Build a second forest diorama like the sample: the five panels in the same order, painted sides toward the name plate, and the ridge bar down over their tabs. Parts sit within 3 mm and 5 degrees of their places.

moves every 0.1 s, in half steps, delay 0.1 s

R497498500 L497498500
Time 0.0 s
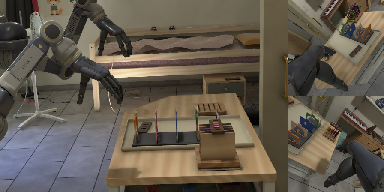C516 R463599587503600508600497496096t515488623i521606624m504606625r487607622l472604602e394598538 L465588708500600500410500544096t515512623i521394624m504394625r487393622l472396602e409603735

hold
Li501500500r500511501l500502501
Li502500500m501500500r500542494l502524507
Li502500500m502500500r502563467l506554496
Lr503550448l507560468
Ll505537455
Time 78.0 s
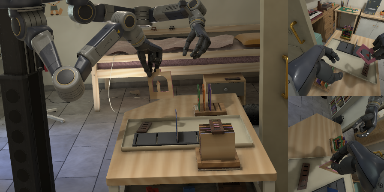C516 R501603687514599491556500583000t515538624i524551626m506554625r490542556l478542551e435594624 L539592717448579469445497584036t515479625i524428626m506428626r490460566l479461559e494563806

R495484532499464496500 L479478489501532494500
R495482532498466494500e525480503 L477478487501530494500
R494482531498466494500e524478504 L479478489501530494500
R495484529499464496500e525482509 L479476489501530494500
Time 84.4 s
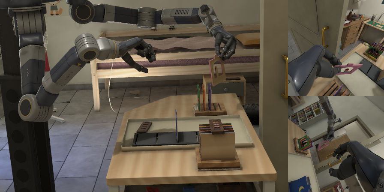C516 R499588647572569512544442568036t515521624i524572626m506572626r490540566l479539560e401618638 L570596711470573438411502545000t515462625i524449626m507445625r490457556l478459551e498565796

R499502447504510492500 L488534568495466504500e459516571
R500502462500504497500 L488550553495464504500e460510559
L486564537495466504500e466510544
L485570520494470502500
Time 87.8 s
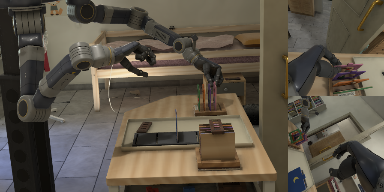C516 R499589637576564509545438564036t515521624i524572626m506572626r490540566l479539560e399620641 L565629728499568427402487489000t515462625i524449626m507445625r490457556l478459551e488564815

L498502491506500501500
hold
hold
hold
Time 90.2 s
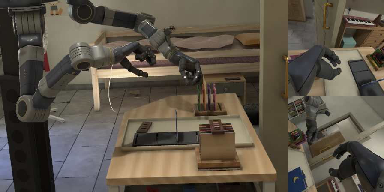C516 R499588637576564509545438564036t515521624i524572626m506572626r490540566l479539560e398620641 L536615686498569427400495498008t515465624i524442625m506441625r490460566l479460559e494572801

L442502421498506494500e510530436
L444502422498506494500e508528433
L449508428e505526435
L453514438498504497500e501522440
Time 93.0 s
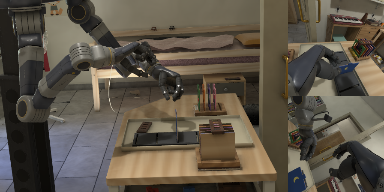C516 R499589638576564509545437564036t515521624i524572626m506572626r490540566l479539560e399620641 L518620659497567426400500504008t515465624i524442625m506441625r490460566l479460559e470614769

Le453526473
Le458522472
Le461518473
Le462514474
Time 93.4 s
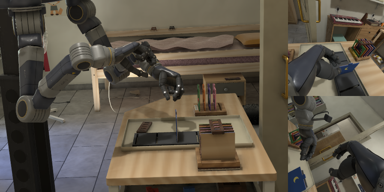C516 R499589638576564509545437564036t515521624i524572626m506572626r490540566l479539560e399620641 L518620659497567426400500504008t515465624i524442625m506441625r490460566l479460559e460619763

Le466510476
hold
hold
hold
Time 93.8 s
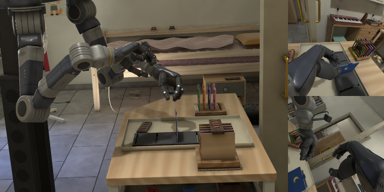C516 R499589637576564509545437564036t515521624i524572626m506572626r490540566l479539560e399620641 L518620659497567426400500504008t515465624i524442625m506441625r490460566l479460559e456620760

L513522487t500505500i500495500m500495500
L523544474500498500500
L516544472
L503532475
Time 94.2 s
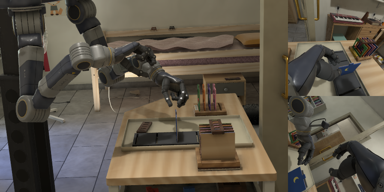C516 R499589638576564509545437564036t515521624i524572626m506572626r490540566l479539560e399620641 L521628654497568426400500503017t515469624i524437625m507437625r490460566l479460559e457619758

L498520481498500501500
L497514490
hold
hold
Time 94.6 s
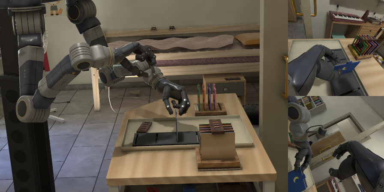C516 R499589638576564509545437564036t515521624i524572626m506572626r490540566l479539560e399620641 L521631651497567426400499504018t515469624i524437625m507436625r490460566l479460559e458619756

hold
L498500501t500495500i500504500m500505500
L500502500
Lt500495500i500504500m500505500
L498498501t500495500i500504500m500505500
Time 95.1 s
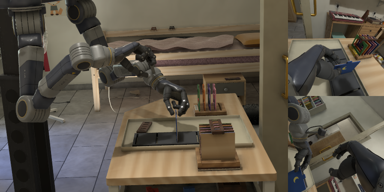C516 R499589638576564509545437564036t515521624i524572626m506572626r490540566l479539560e399620641 L521632651497567426400499503009t515465624i524441625m507441625r490460566l479460559e458619756

Lt500496500i500504500m500505500
Lt500496500i500504500m500505500
Lt500495500i500504500
Lt500500499i500504500m500500499
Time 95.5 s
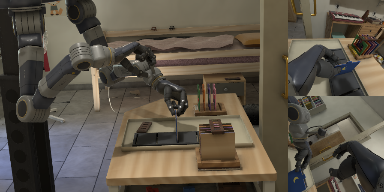C516 R499589638576564509545437564036t515521624i524572626m506572626r490540566l479539560e399620641 L521632651497567426400499503002t515462625i524445625m507445626r490460566l479460559e458619756

Lt500498499i499502500m500502499
Lt501493498m499504498
L500496503t501487497i499502499m499506498r500500497l500500497
L500484503i499503498
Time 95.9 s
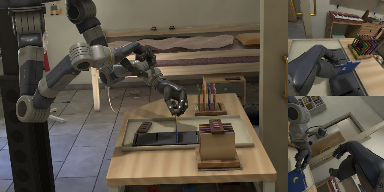C516 R499589637576564509545437564036t515521624i524572626m506572626r490540566l479539560e399620641 L521632651497567426400499503000t515461625i524446626m506446626r490460565l479460559e458619756

L501468504t501490497r500500497
L509452511i499505498r500500497l501500498
L520446522r500500497l501499498
L542458543
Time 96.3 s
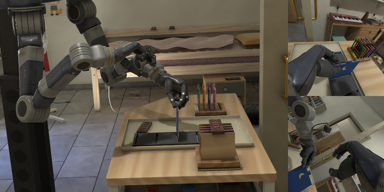C516 R499589637576564509545437564036t515521624i524572626m506572626r490540566l479539560e399620641 L524623653497567426400499503000t515460625i524445625m506446626r490460561l479460555e460617755

L563472560r500500497l500500498
L573484570
L575494573r500499497l500500498
L575498573
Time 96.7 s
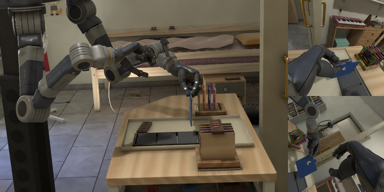C516 R499589638576564509545437564036t515521624i524572626m506572626r490540566l479539560e399620641 L537619665497567426400499503000t515460625i524445625m506446626r491460559l479460553e464616759

L575498573
L575498573r499499499l500499499
L574498574
L571498577
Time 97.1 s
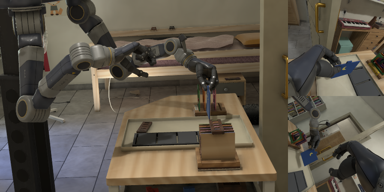C516 R499589638576564509545437564036t515521624i524572626m506572626r490540566l479539560e399620641 L557619683497567426400499504000t515460625i524445625m506446626r490458557l478459552e471613765

L566498580500498497500t500490497r500498499l500499499
L557498588
L546498594
L530498599e510492538
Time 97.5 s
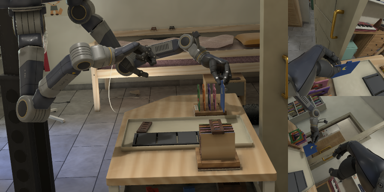C516 R499589638576564509545437564036t515521624i524572626m506572626r490540566l479539560e399620641 L570619702498567426400500503000t515460625i524445625m506446626r490457556l478458551e476610770

L515500600
L505504593
L501510578
L499516554
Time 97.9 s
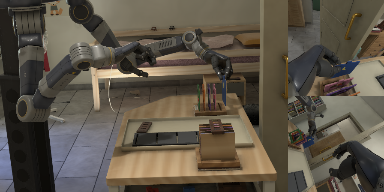C516 R499589638576564509545437564036t515521624i524572626m506572626r490540566l479539560e399620641 L573620721498567426400501503000t515460625i524445625m506446626r490457556l478458551e475610776

L499520531
L498512514
hold
hold
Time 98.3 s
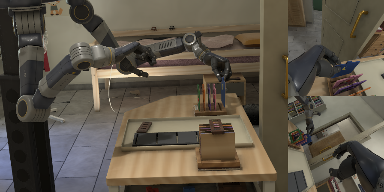C516 R499589638576564509545437564036t515521624i524572626m506572626r490540566l479539560e399620641 L573623727498567426400500503000t515460625i524445625m506446626r490457556l478458551e473611779

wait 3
L497500500
hold
L497498500
hold
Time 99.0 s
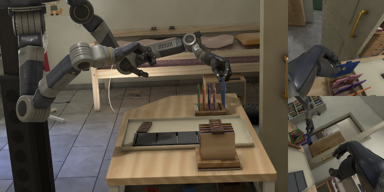C516 R499589638576564509545437564036t515521624i524572626m506572626r490540566l479539560e399620641 L573623727498567426400500503000t515460625i524445625m506446626r490457556l478458551e473611779

hold
L491504505494502499500
L485508507487502500500
L483508508487500500500
L486508508490500500500
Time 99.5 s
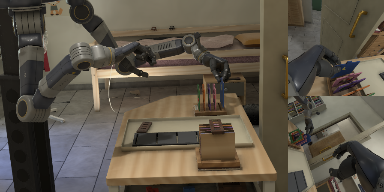C516 R499589638576564509545437564036t515521624i524572626m506572626r490540566l479539560e399620641 L571624727497563422400500504000t515460625i524445625m506446626r490457556l478458551e470613779

L492512506493502501500
L495516504
L497510505
L499504508502500499500
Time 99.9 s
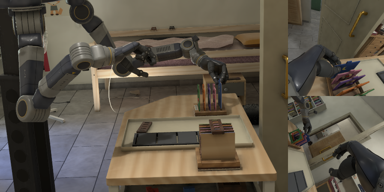C516 R499589638576564509545437564036t515521624i524572626m506572626r490540566l479539560e399620641 L570627729497560420400500504000t515460625i524445625m506446626r490457556l478458551e469614779

L498502501509500498500
L497500490517500499500
L498500484516500500500
L497502487510500500500
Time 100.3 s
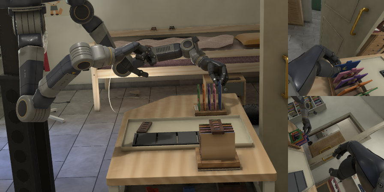C516 R499589638576564509545438564036t515521624i524572626m506572626r490540566l479539560e399620641 L570628728497565424400501504000t515460625i524445625m506446626r490457556l478458551e469614779

L497500492
hold
hold
L498500501
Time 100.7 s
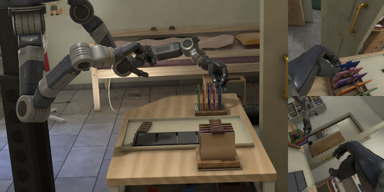C516 R499589638576564509545437564036t515521624i524572626m506572626r490540566l479539560e399620641 L570629727497568427400501504000t515460625i524445625m506446626r490457556l478458551e470613778

Lt500493498i499503499m500504499
Lt500498499i500501499m500501499
L497500500t500501500i500499500m500499500
Lt500502500i500498500m500498500
